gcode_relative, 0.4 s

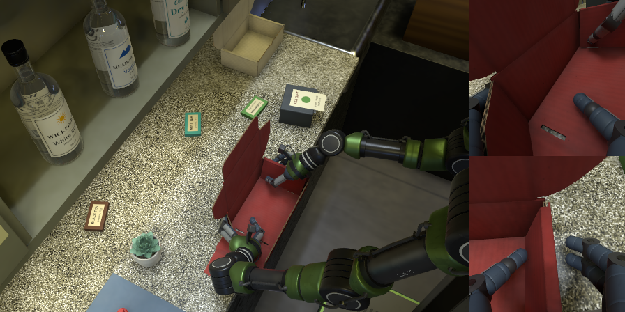R 534 -121 32, 65 -7 -76, -2 -100 8, 45, tips 0 -32 145, 12 31 146, -12 30 146. L 551 79 28, 55 -77 -33, -83 -45 -34, 65, tips 0 41 145, 12 -40 146, -12 -40 146. Base. Camera 253 672 1287, 27 -51 -82, -88 -47 0

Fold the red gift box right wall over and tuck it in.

T1 G91 G1 X-1.1 Y0.5 Z-10.9 A-0.9 B-4.2 C0.2 S28.0
T1 M100 (thumb) 0.0 7.4 -1.3
T1 M100 (index) 0.0 -6.6 -1.2
T1 M100 (middle) 0.0 -6.7 -1.2
T2 G91 G1 X0.0 Y0.0 Z0.0 A0.0 B0.0 C0.0 S73.5
T2 M100 (index) 0.0 -1.0 0.0
